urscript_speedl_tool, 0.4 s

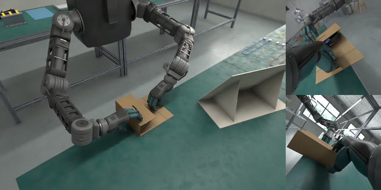R -44 637 551, 52 79 33, 66 -61 44, 65, tips 15 7 124, 21 87 125, 4 87 125, -12 88 122. L 71 677 705, -5 100 -3, 79 6 61, 15, tips 16 -36 121, 21 -65 124, 4 -66 124, -12 -66 121. Base. Camera 1492, 1 66 75, 100 -1 0

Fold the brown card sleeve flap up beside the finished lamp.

speedl(in_tool([0.000, 0.000, 0.000, 0.00, 0.00, 0.00]), a=5) # right
rq_move(122) # right
set_thumb([0.000, 0.000, 0.000]) # right
set_index([0.000, 0.000, 0.000]) # right
set_middle([0.000, 0.000, 0.000]) # right
set_ring([0.000, 0.000, 0.000]) # right
speedl(in_tool([0.000, 0.021, -0.029, 0.24, -0.01, -0.06]), a=5) # left
rq_move(141) # left
set_thumb([-0.002, 0.050, 0.005]) # left
set_index([0.000, -0.013, 0.000]) # left
set_middle([0.000, -0.017, 0.000]) # left
set_ring([0.000, -0.018, 0.000]) # left
set_base([0.000, 0.000, 0.000])
